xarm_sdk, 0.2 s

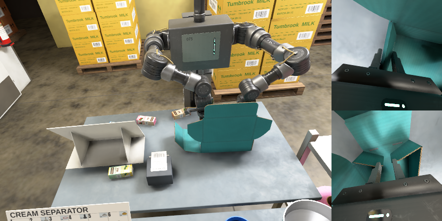R 491 -18 865, 1 6 -100, -100 2 -1, 32. L 510 207 819, 31 8 -95, -1 -100 -8, 27. Base. Camera 1298 -145 1685, -77 -7 -63, -1 100 -9
right.set_servo_cartesian([490.9, -17.7, 865.3, -179.5, 3.5, -91.0])
right.set_gripper_position(246)
left.set_servo_cartesian([509.8, 207.4, 819.4, -174.9, -18.0, -2.3])
left.set_gripper_position(210)
base.move(0.0, 0.0, 0.0)

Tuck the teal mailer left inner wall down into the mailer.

right.set_servo_cartesian([491.3, -19.1, 857.8, -179.8, 3.1, -90.7])
right.set_gripper_position(257)
left.set_servo_cartesian([511.0, 209.5, 814.3, -175.4, -18.3, -2.1])
left.set_gripper_position(133)
